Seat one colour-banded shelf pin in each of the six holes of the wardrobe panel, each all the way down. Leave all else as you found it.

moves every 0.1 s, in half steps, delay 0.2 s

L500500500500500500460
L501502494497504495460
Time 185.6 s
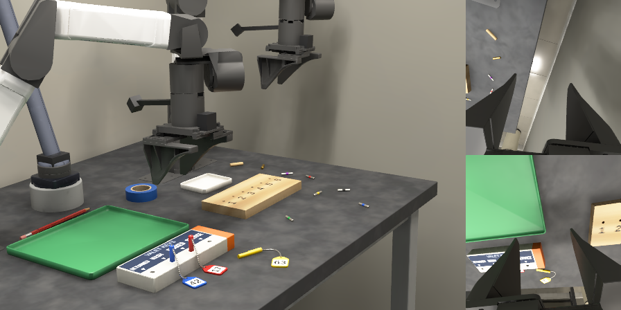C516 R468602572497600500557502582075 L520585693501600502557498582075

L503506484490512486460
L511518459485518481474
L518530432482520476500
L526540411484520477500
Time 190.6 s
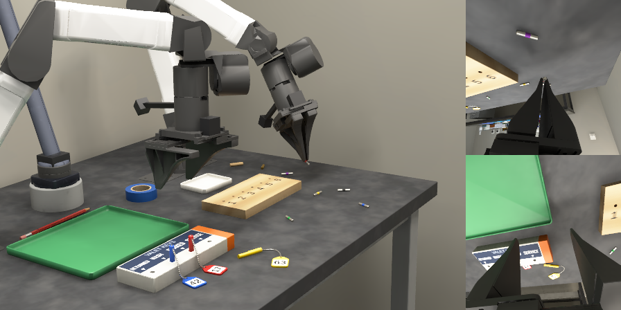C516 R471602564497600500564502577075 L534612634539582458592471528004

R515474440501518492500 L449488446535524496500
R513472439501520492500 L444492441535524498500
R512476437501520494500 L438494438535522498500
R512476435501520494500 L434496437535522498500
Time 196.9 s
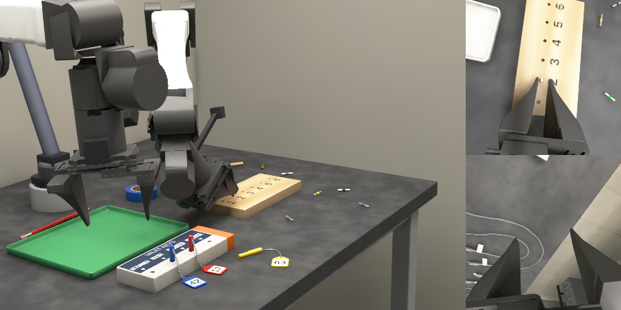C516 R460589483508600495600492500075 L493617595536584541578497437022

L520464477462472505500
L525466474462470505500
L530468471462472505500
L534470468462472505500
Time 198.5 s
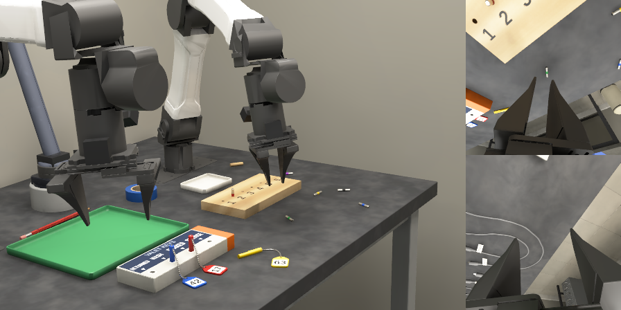C516 R460589483508600495600492500075 L515609579515597480599487511022

L511510494469476504500
L509508496473478505500
L507504497479482502500
L502500498486488501500
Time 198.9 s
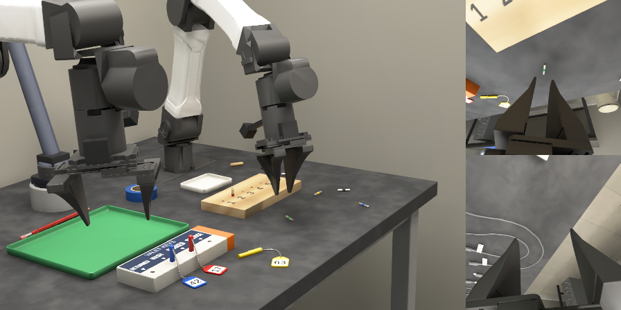C516 R460589483508600495600492500075 L518612577516592465596494528022

hold
hold
L502494500496498501500
hold
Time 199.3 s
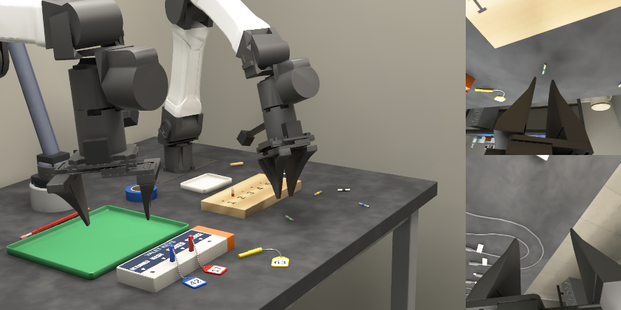C516 R460589483508600495600492500075 L519613577517590460594497534022

hold
L501502496487498496500
L503512494476498489500
L505516493470498486500
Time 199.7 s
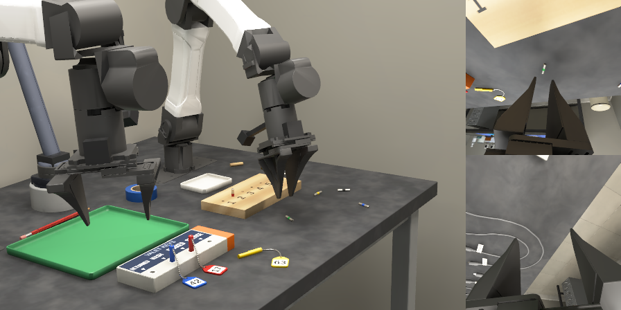C516 R460589483508600495600492500075 L519613577517590460594498534022

L508514491468498486500
L508512491466498486500
L503516496468498488500
L500520500
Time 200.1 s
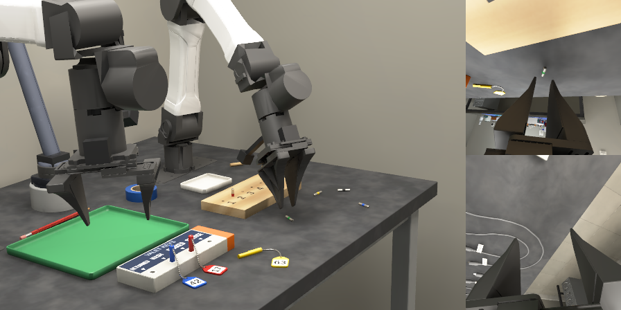C516 R460589483508600495600492500075 L520617576525580445594496535022

L498522502
L500516500
L500516502
hold
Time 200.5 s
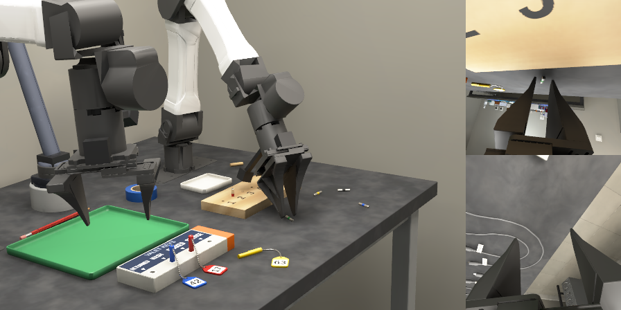C516 R460589483508600495600492500075 L520621575528572436593495536022

hold
hold
L497514506503500505478
hold
L497514506
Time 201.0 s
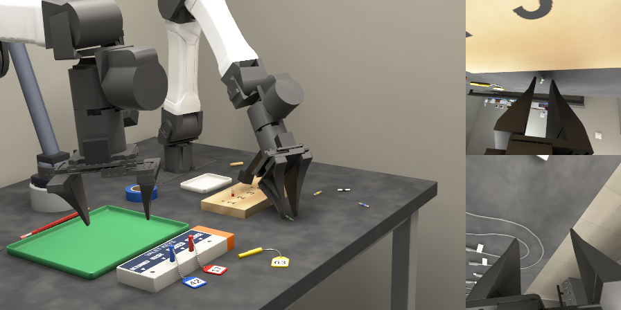C516 R460589483508600495600492500075 L520621575529571436593495536022

hold
L501500504504500499500
L502478500507504493500
L504456499514508488500
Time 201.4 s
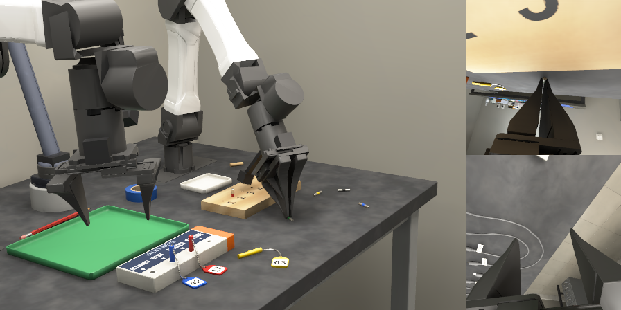C516 R460589483508600495600492500075 L520621575528571435594495535004

L503438496517516485500
L501436492513518484500
L501452492506512489500
hold
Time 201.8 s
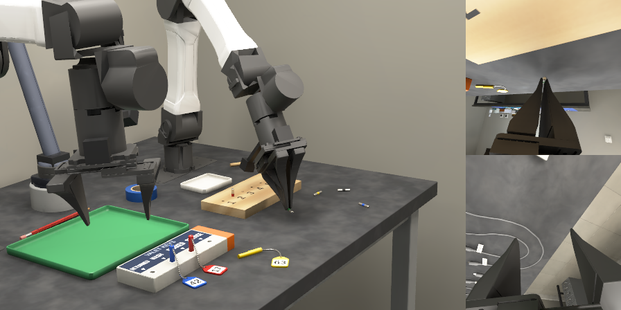C516 R460589483508600495600492500075 L520616575528576441595487528004

hold
hold
L501490496508510491500
L499494496517516487500
L497494495522522482500
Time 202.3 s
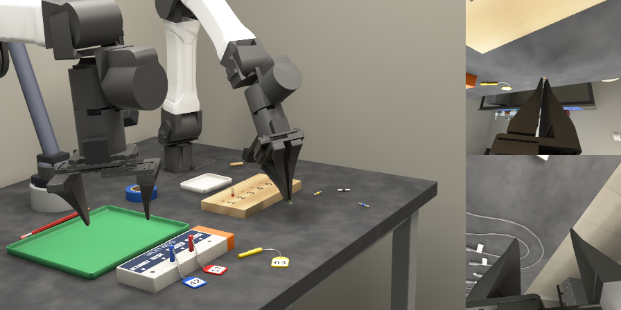C516 R460589483508600495600492500075 L520613575527577442596485525004

L494494499524526478500
L489492504526528478500
L486488508526528478500
L484492511526526478500
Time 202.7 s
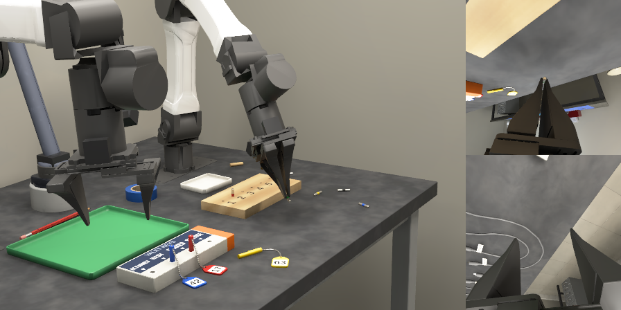C516 R460589483508600495600492500075 L519611575529580447596473511004

L480496519526526478500
L478494520526528478500
L475490524524528478500
L473492528526528478500
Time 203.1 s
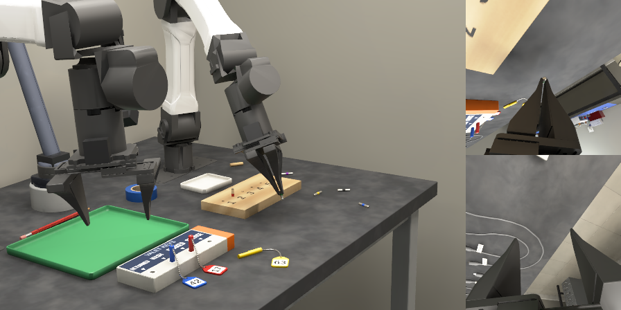C516 R460589483508600495600492500075 L516611577531584455592462492004

L470494531526528478500
L470494533526528478500
L469494535526528478500
L467494537526528478500
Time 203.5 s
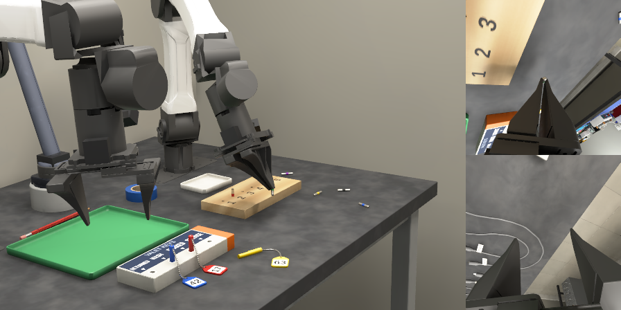C516 R460589483508600495600492500075 L511610581535586463582453467004

L467494537527528476500
L467494539527528476500
L468496539527528476500
L469496537526528478500
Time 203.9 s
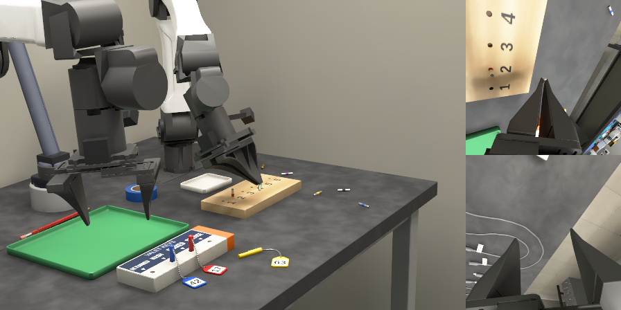C516 R460589483508600495600492500075 L505609586541586471568450446004

L471496537526530478500
L471496535526530478500
L473498534526528478500
L476500532526528478500
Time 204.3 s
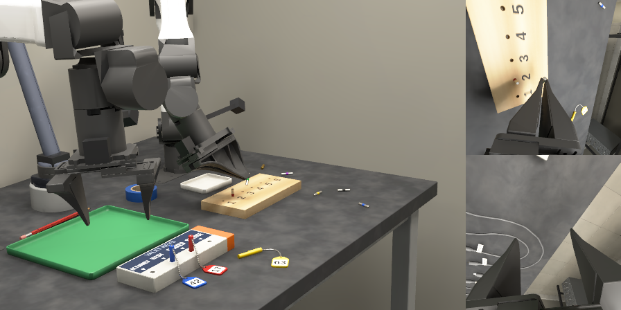C516 R460589483508600495600492500075 L499609592547585477550452428004

L480502531525528476500
L482506529527530476500
L487508526529530477500
L490506523529530477500
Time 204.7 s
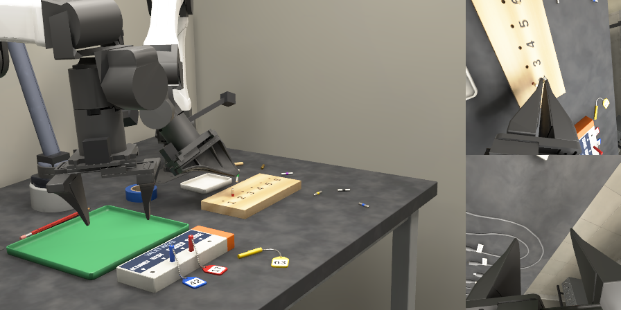C516 R460589483508600495600492500075 L494610598554582481531460414004

L492504519529530477500
L495506515527530476500
L500510512525528476500
L502510509524528478500
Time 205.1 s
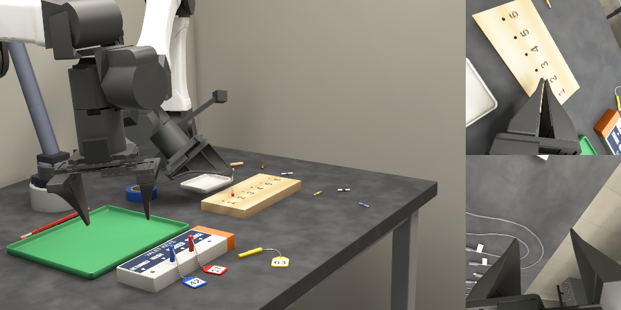C516 R460589483508600495600492500075 L491611601561577483509472405004

L504510503522524480500
L509510498517512485500
L514512492514502490500
L514510492511496494500
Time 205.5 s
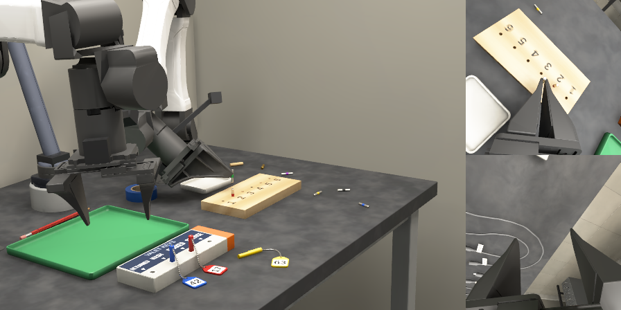C516 R460589483508600495600492500075 L491612603567572483493484402004

L510504492
L506500491501496496500
hold
L503496492500498498500
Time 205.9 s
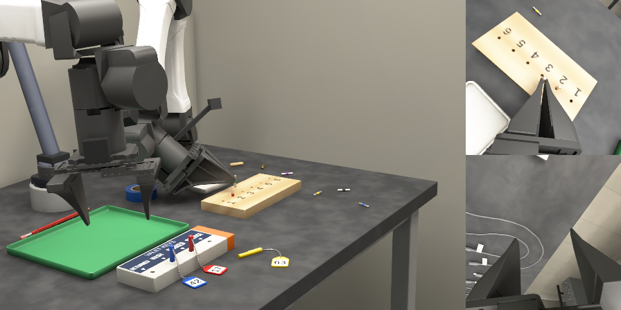C516 R460589483508600495600492500075 L492615603570570489491494401004

hold
L503496496
hold
hold
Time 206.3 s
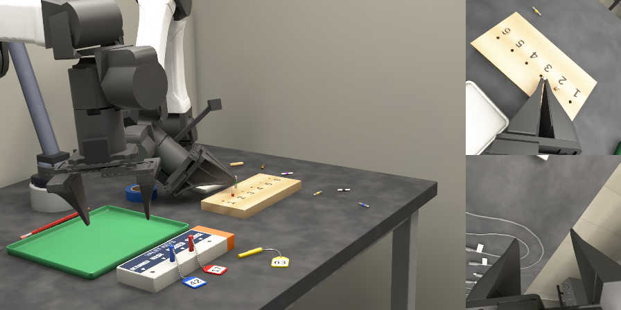C516 R460589483508600495600492500075 L493615603571570490492495401004

L513500498501494496500
L518504499503492496500
L519504497503490496500
L513502494502494498500
L509502494502496498500
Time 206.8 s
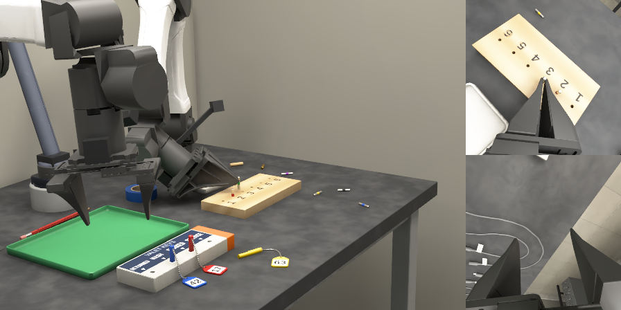C516 R460589483508600495600492500075 L494616603571570493494496400004

L507502495
L505504495503498496500
L503504494503498496500
L502506498502498498500
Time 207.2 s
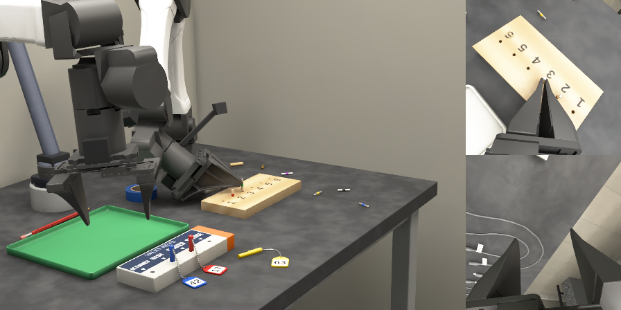C516 R460589483508600495600492500075 L496617603572570497497498400004

R498488500 L503508505502498500500
L501512504501498504500
L499516504499498508500
L499516504500500510500
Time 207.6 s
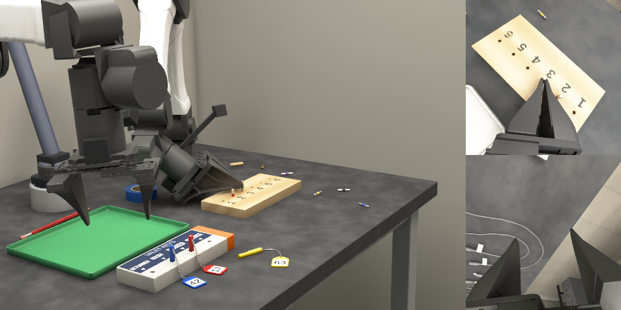C516 R460589483508600495600492500075 L496618603572569498497500400004

L499514506501500508500
hold
hold
L501508506501498504512
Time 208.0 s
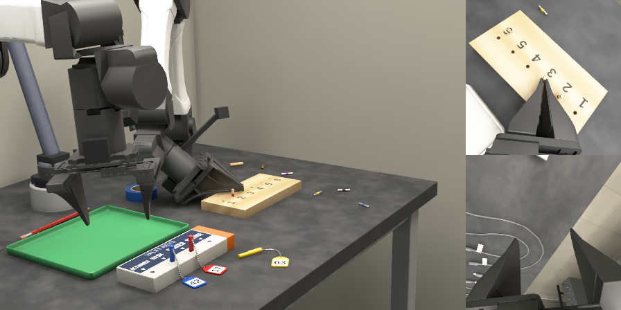C516 R460589483508600495600492500075 L496619603570571497497499400004

L501504506
L500492500492490509500
L499478494481480513500
L504466489474472518500
L510460488470468519506
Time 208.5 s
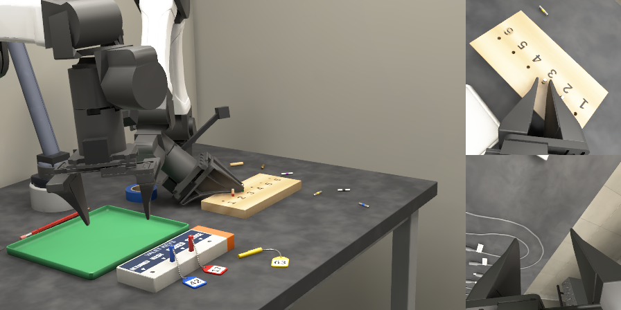C516 R460589483508600495600492500075 L496619603570572498499499400016

L518458491470466521500
L524458492470466519500
L530458491472464519500
L536458490472464519500
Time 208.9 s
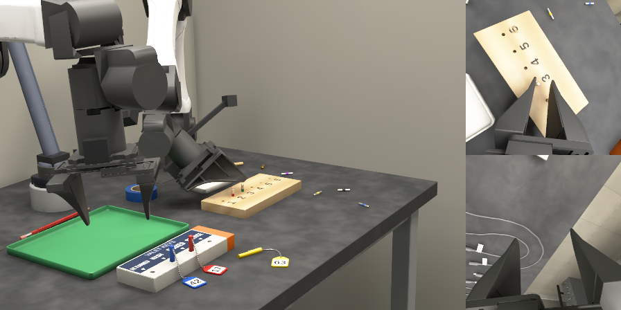C516 R460589483508600495600492500075 L498613602562578498518484403022

L542458491470466519500
L547460490470466519500
L553468489470466519500
L559476486470466519500
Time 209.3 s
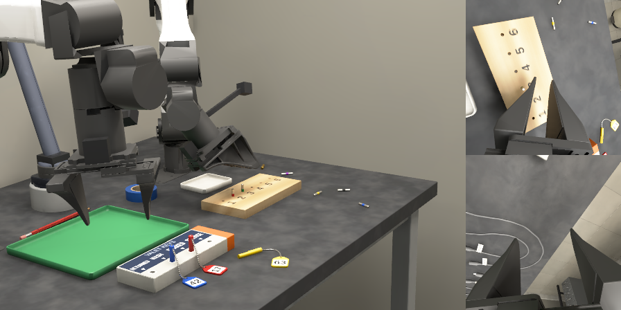C516 R460589483508600495600492500075 L505606600553585497540471413022

L565482490472466519500
L569488488472464519500
L572492485472464519500
L572496485472466517500
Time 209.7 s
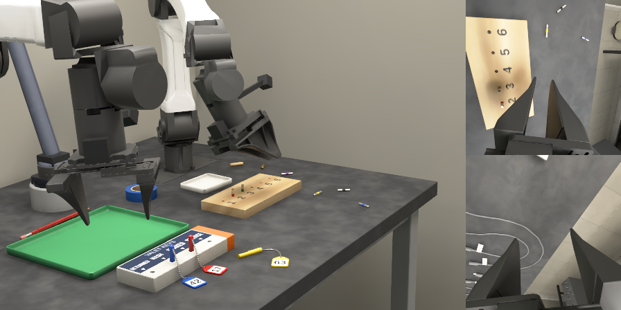C516 R460589483508600495600492500075 L516602598545589491560463429022

L574498487470466517500
L573500489470466517500
L573502489470466519500
L569506488470466519500
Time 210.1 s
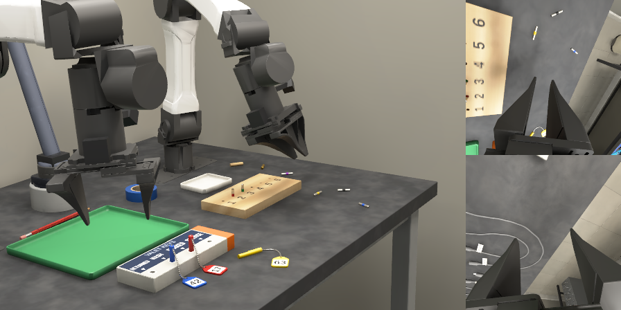C516 R460589483508600495600492500075 L529601596537592485577461450022

L565512490470466517500
L561518491472466517500
L556522492472466517500
L554524492470466517500
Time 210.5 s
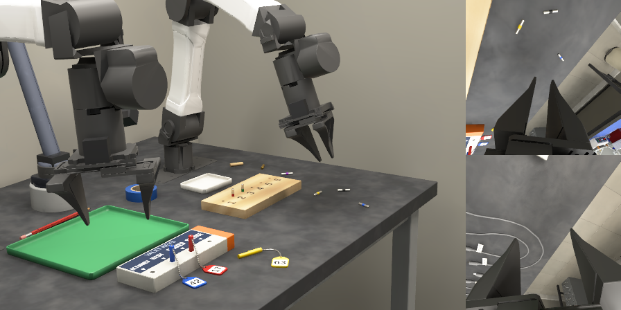C516 R460589483508600495600492500075 L541602595530592475590464474022

L548524493470466519500
L542526493470466519500
L531528496472466519500
L523530498474468520500
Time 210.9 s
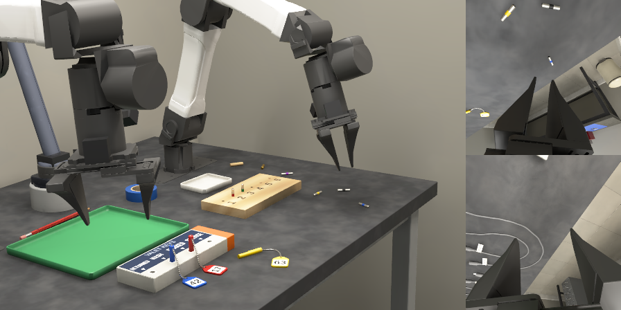C516 R460589483508600495600492500075 L550607594525590465596473500022

L519526497474470518500
L513524498479474516500
L506522499483480513500
L500522502490486510500
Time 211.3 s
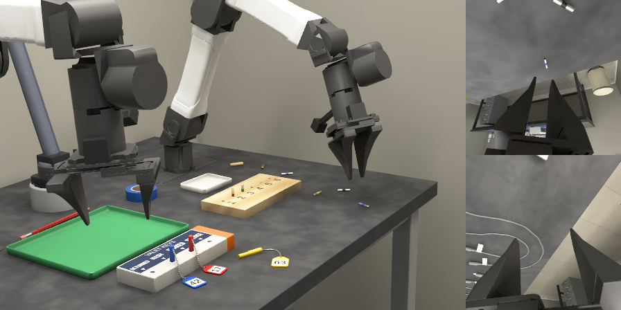C516 R460589483508600495600492500075 L554610594523587456597485520022

hold
hold
hold
L500514498488500498500
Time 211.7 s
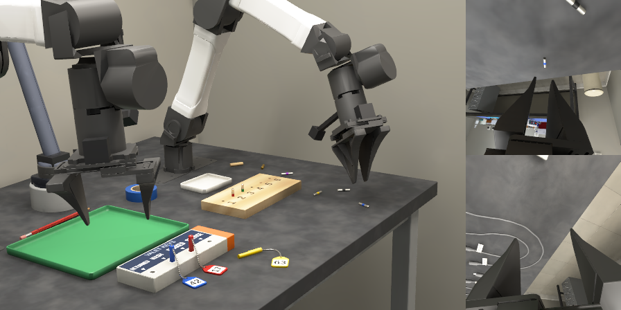C516 R460589483508600495600492500075 L556612593524584451594492532022

L503516494477500492500
L501518496470500488500
L501510496468498486500
L503506494466498484500
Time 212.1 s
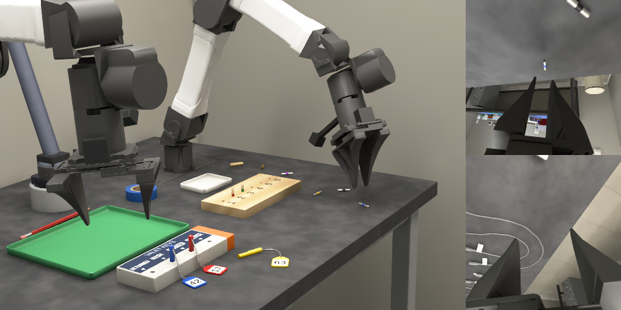C516 R460589483508600495600492500075 L556614593525581446594493532022

L503508496468500486500
L500516500479500492500
L497522504490500498500
L498518500
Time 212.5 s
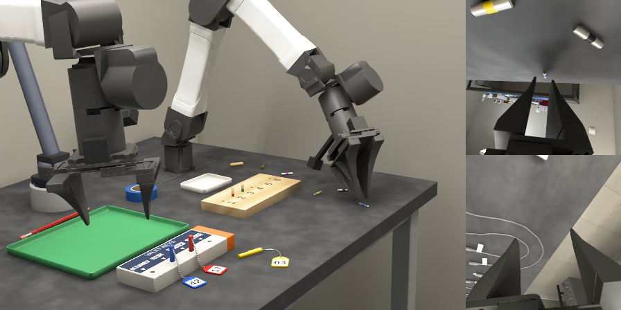C516 R460589483508600495600492500075 L556619592530567432594492534022

L498518500
hold
L493520505
hold
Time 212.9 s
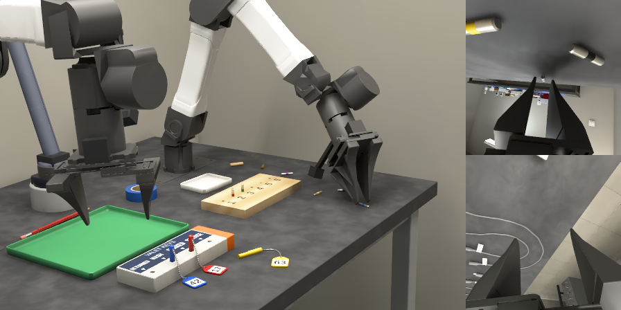C516 R460589483508600495600492500075 L557620591532563429594490534022

L491516502501498506478
hold
hold
hold
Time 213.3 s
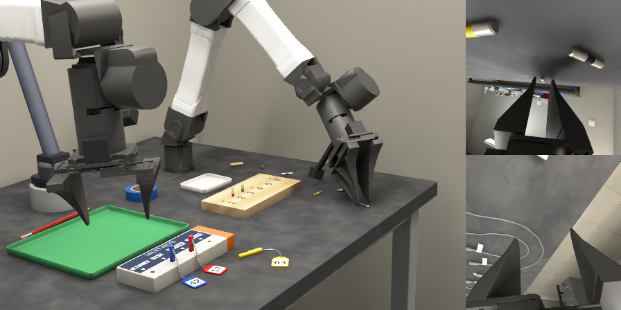C516 R460589483508600495600492500075 L556621591532563429594491534020

L495504503
L500482500505494507500
L500466498512490514500
L505456497514484521500
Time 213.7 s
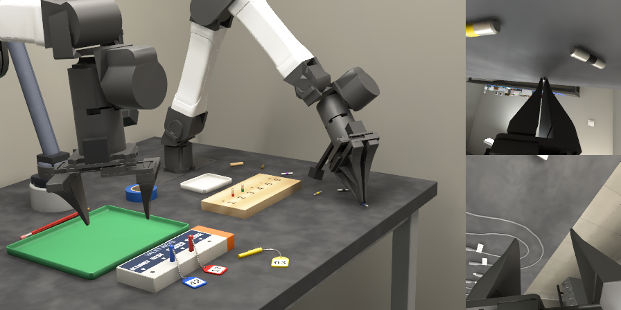C516 R460589483508600495600492500075 L556620591532563429594491534004

L505456493513486519500
hold
hold
hold
